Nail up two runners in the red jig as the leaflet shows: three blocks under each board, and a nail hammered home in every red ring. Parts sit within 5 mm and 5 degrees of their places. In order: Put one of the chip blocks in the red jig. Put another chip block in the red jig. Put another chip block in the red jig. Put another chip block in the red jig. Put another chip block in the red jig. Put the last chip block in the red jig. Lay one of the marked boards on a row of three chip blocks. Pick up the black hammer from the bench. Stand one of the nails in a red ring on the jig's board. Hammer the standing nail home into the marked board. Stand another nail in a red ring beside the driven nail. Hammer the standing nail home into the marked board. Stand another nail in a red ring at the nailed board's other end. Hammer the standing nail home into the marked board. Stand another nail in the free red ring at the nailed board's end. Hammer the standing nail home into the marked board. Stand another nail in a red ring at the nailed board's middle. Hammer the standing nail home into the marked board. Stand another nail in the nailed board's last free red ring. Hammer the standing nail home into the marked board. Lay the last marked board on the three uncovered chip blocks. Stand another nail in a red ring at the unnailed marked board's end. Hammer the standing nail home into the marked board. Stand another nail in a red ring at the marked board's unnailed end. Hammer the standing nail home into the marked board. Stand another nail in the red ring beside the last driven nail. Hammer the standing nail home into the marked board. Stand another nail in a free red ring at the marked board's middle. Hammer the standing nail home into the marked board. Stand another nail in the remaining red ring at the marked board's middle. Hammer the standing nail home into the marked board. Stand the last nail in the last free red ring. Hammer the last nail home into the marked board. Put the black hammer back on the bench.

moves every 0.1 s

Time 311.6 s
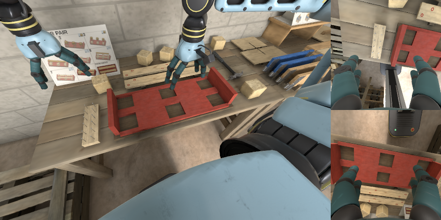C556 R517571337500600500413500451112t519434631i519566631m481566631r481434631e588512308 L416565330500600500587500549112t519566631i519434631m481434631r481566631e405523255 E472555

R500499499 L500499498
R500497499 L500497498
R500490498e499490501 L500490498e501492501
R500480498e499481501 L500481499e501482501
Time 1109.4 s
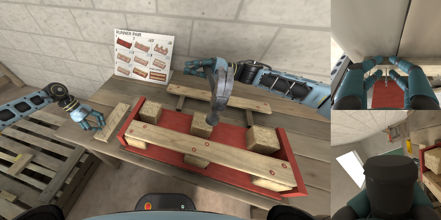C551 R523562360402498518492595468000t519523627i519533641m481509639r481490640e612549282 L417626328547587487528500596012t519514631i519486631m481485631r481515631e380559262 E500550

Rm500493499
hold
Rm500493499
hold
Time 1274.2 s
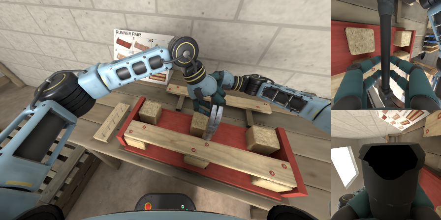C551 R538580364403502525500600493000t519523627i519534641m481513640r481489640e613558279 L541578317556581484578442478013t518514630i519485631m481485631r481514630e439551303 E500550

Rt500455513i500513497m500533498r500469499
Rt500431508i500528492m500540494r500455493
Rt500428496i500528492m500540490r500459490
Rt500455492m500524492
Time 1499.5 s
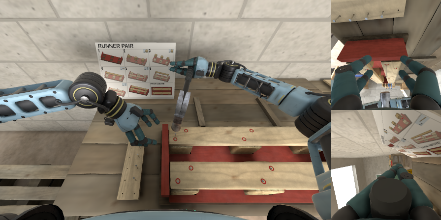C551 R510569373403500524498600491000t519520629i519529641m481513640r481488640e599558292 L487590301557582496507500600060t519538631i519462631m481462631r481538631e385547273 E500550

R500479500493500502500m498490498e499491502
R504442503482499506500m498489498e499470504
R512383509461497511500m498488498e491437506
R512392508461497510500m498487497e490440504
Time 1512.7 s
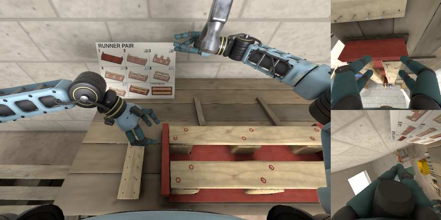C551 R513551375402497522490594469000t519522628i519531641m481512640r481490640e599545294 L488590301557582496507499600060t519538631i519462631m481462631r481538631e386547274 E500550

R477687484560506483500i500452488m500495499e483605497
R482643485547505487500i500449486m500498499e482580494
R498512495504502498500i500447485e501507498
R514384506462498509500i500445483m500499500e517435503
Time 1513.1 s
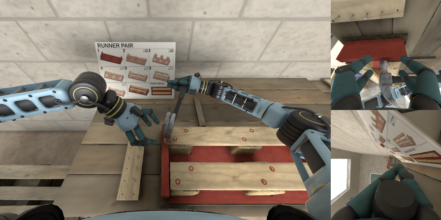C551 R508585372403497525498600505000t519522628i519531641m481510639r481489640e595571291 L487590300557582496507500600060t519538631i519462631m481462631r481538631e385546273 E500550

R524312513439495515500i500445484e511396507
R519355508450495513500e501420504
R502483497490499501500i500457490m500488498e500488501 Le501500501
R485613488534503490500i500453488m500490498e496561499
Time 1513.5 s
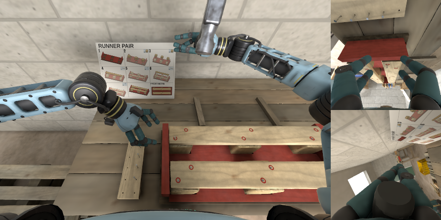C551 R512551375403497522490594469000t519522628i519531641m481511640r481490640e599546294 L488590301557582496507499600060t519538631i519462631m481462631r481538631e386546274 E500550

R477686484560506483500i500450487m500495499e483604497 Le500504500
R482642485547505487500i500447485m500499500e481582495
R498512495504502498500i500445484m500501500e501508498
R510423504473499505500i500443482m500501500e514454503
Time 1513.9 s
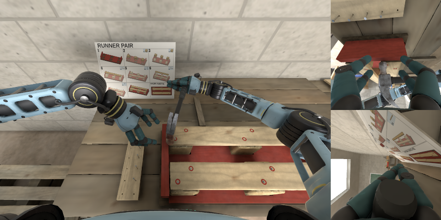C551 R508585372403497525499600506000t519522628i519531641m481510639r481489640e595571291 L487590300557582496507500600060t519538631i519462631m481462631r481538631e385547273 E500550

R513431506473499503500i500441481e512454504
R508483504484499499500i500440479m500498500e499481505
R503510502i500439478m500492499e495495505
Rm500496500e496500503
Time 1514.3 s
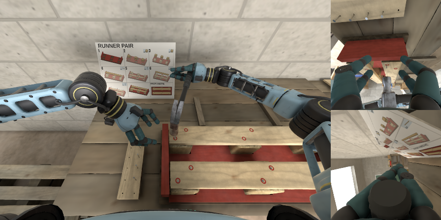C551 R511577374403501524499600490000t519521628i519530641m481519641r481490640e597561293 L487590301557582496507500600060t519538631i519462631m481462631r481538631e385547273 E500550

Re499498501
Ri500441480m500491499
Ri500440478m500490499
R500491499496500501500i500441480m500487498
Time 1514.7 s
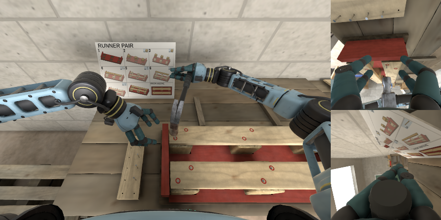C551 R511576374403501524499600491000t519521628i519530641m481521641r481490640e598561293 L487590301557582496507500600060t519538631i519462631m481462631r481538631e385547273 E500550

R499477498496500504500i500440478m500485498e500494502
R503438501485499509500i500441480m500485498e503474501
R512378507462498514500i500440478m500485497e500439503
R513389506461497511500i500441480m500483497e498440502
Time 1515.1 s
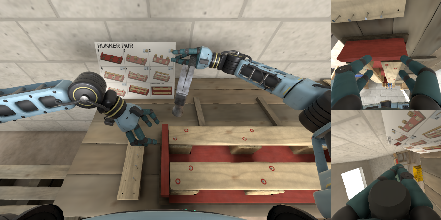C551 R513551375403495523488595472000t519521628i519530641m481517641r481490640e599554293 L487590300557582496507500600060t519538631i519462631m481462631r481538631e385547273 E500550

R500493497493500500500i500440478m500482496e499495501 Le501500501
R484616487532503489500i500441480m500483495e495562499
R476689484558506483500i500440478m500492498e479605498
R482645486547505487500i500441480m500502501e478581496
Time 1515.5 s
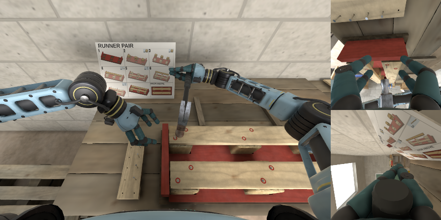C551 R508585373403496524498600508000t519521628i519530641m481503638r481489640e596564293 L487590301557582496507500600060t519538631i519462631m481462631r481538631e385547273 E500550

R498514496503502499500i500440478m500504501r500501500e499508500
R513385506462498509500i500441480m500507502e519435503
R523313512441496515500i500439478e516399504
R519355507452496512500i500441480e505422502
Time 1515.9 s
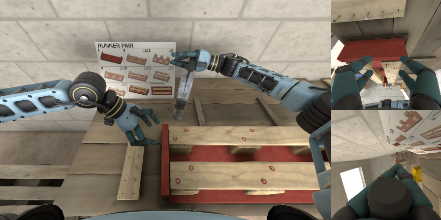C551 R512552375403495523488595472000t519520629i519529641m481519641r481489640e598555293 L487590301557582496507500600060t519538631i519462631m481462631r481538631e385547273 E500550

R503483497491500501500i500455488m500494499e501488500 Le501498501
R486614488534503489500i500453487m500495499e495561499
R476688485560506483500i500450486m500497499e479603498
R482643486547505487500i500446484e479580495
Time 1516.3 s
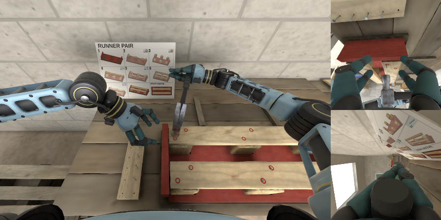C551 R508586372403496524498600507000t519522628i519531641m481513640r481489640e596564293 L487590301557582496507500600060t519538631i519462631m481462631r481538631e385546273 E500550

R498512495504502499500e501506498
R514384506462498509500i500442481e519434503
R524312513440495515500e515397505
R519354508451495513500i500440478m500495500e504420502
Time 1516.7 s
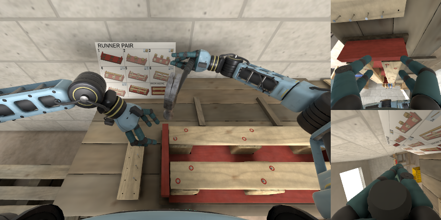C551 R511561375403495524491598482000t519521628i519530641m481521641r481489640e599555293 L487590300557582496507500600060t519538631i519462631m481462631r481538631e385546273 E500550

R502482497491499501500i500441480m500490499e500488501 Le501499501
R485613488534503490500i500440478e494561500
R477687484559505483500m500493499e479604498 Le500503500
R483642485547504487500i500441480m500497500e478581496
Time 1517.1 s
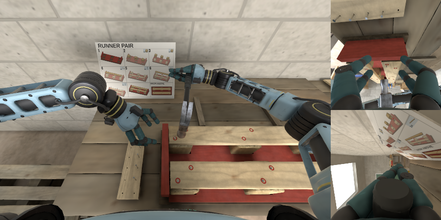C551 R508586372403496524498600507000t519521628i519530641m481512640r481489640e596564293 L487590301557582496507500600060t519538631i519462631m481462631r481538631e385546273 E500550

R498512495504502498500i500440478e500509499
R513383506463498509500i500441480m500499500e519434503
R523311514440496516500i500440478m500501500e516398504
R518353510450497513500i500442480e505420502
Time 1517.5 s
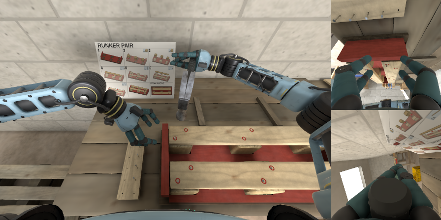C551 R512552375403495522488595472000t519520629i519529641m481520641r481489640e598555293 L487590301557582496507500600060t519538631i519462631m481462631r481538631e385547273 E500550

R502482498490501501500i500441478m500490498e502488499 Le501499501
R486614488534504489500m500490498e496560498
R477688484560506483500e480604496
R482644485548505486500m500499500e479581495
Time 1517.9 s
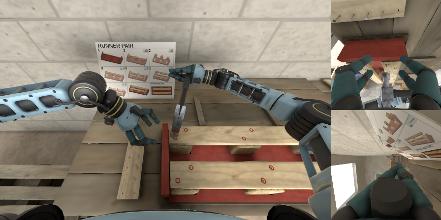C551 R508586372403496524498600507000t519520629i519529641m481511640r481489640e597564293 L487590301557582496507500600060t519538631i519462631m481462631r481538631e385547273 E500550

R498513495504501499500m500499500e499507499
R514384505462497509500e518435504
R524312512440495516500e515394505
R519354507452496513500i500445481m500497500e506421502
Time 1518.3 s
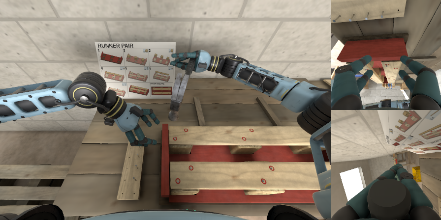C551 R511562374403495523491598482000t519520629i519529641m481520641r481489640e599555293 L487590300557582496507500600060t519538631i519462631m481462631r481538631e385547273 E500550

R502482497491500501500i500460491m500489499e501489500 Le501499501
R485613488534503489500i500457490m500493499e494562500
R477688484560505483500i500452488m500494499e478605498
R482643486547505487500m500499500e477582497
